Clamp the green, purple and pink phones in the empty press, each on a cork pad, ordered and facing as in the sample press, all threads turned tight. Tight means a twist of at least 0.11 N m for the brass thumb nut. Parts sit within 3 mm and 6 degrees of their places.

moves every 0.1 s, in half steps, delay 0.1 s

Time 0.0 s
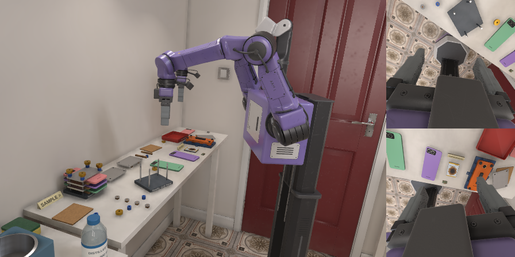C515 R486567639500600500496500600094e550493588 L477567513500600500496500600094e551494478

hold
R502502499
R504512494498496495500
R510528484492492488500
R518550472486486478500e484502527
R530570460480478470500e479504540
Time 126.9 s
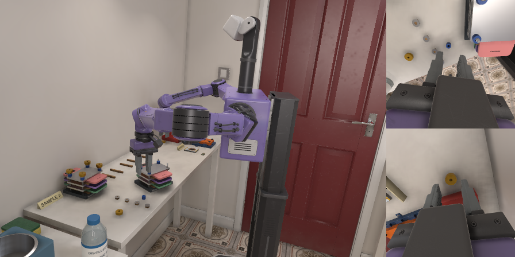C515 R462630667500600500419499559040e542551677 L459615498499600501584500554029e501544427

L504586488
L502552496
hold
hold
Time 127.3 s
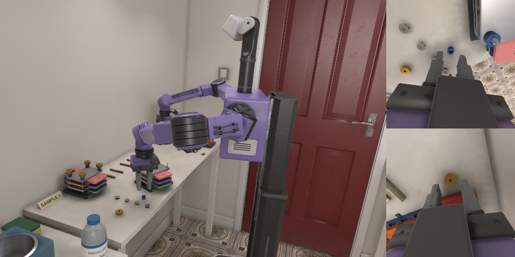C515 R462630667500600500419500559040e542551677 L460630495500600500592500540029e501549426

L500502500
hold
hold
L500514500e499512498
L500528500
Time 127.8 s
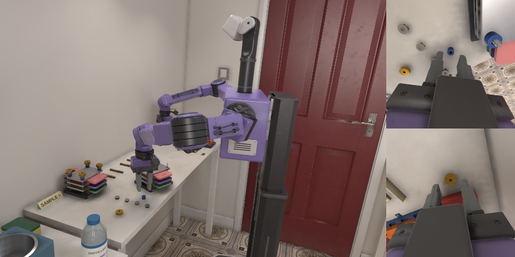C515 R462630667500600500419500559040e542551677 L460631495500600500592500540029e501550426

L500538500
L500542500
L500536500
L502528499
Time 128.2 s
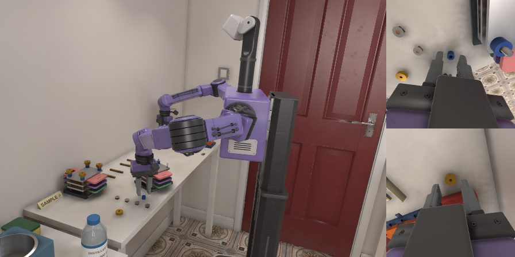C515 R462630667500600500419500559040e542550677 L460636495500600500592500540029e499552426

hold
hold
hold
hold
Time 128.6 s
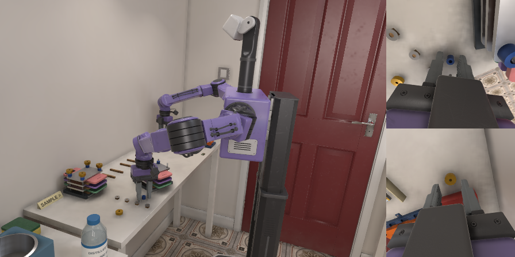C515 R462630667500600500419500559040e542550677 L460640494500600500592500540029e499553427

L500500500502500499480
hold
hold
hold
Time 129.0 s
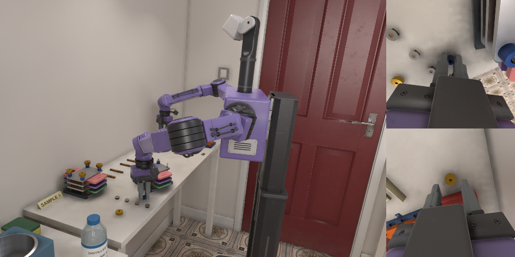C515 R462630667500600500419500559040e542550677 L460640494500600500592500540014e499553427

L500488500
L500464500
L499428503
L503392505
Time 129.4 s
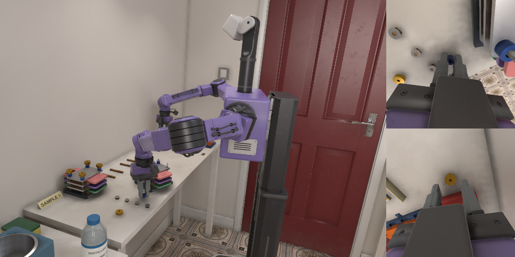C515 R462630667500600500419500559040e542550677 L460638494500600501592500540014e499552426

L511376519e514464495
L524378542
L539404575
L555438608
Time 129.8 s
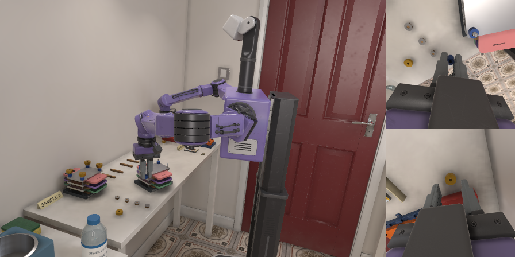C515 R462630667500600500419499559040e542550677 L462619497500600501592500540014e502547425

L566470629e427448584
L571490636e422452599
L566500625e430464599
L553502599e446474588
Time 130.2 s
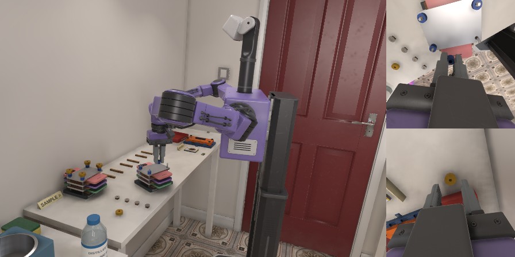C515 R462630667500600500419500559040e542551677 L473611520500600499592500540014e491537437

L536502567e466486560
L519502535
hold
hold
